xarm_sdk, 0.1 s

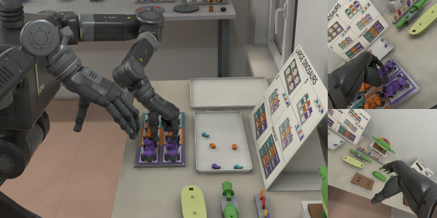R 356 -398 334, 0 0 -100, 100 0 0, 96, tips 15 -12 123, 21 106 124, 4 106 125, -13 107 122, -28 104 102. L 416 11 69, -3 -2 -100, -100 7 2, 16, tips 15 -25 125, 15 -68 126, 7 -44 74, -10 -40 66, -22 -39 60. Base. Camera 599 -1266 827, -12 88 -46, 99 12 -4
right.set_servo_cartesian([356.1, -398.2, 333.7, -179.9, -0.2, 90.0])
right.set_gripper_position(850)
right.move_thumb(15.0, -12.0, 123.1)
right.move_index(21.1, 105.6, 124.2)
right.move_middle(4.0, 106.3, 125.3)
right.move_ring(-12.5, 106.7, 121.6)
right.move_little(-28.1, 104.4, 102.2)
left.set_servo_cartesian([416.1, 10.8, 68.9, 178.6, -1.1, -94.0])
left.set_gripper_position(142)
left.move_thumb(15.1, -25.1, 124.9)
left.move_index(15.3, -68.1, 125.8)
left.move_middle(6.5, -44.1, 74.1)
left.move_ring(-9.7, -40.1, 65.8)
left.move_little(-21.7, -39.1, 59.6)
base.move(0.0, 0.0, 0.0)

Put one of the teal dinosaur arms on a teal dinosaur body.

right.set_servo_cartesian([356.4, -398.2, 333.4, -179.9, -0.2, 90.0])
left.set_servo_cartesian([424.7, 9.4, 74.1, 178.6, -1.0, -95.0])
left.set_gripper_position(195)
left.move_thumb(15.1, -19.1, 124.9)
left.move_index(15.3, -74.1, 125.8)
left.move_ring(-9.7, -40.0, 65.7)
left.move_little(-21.5, -39.1, 59.7)
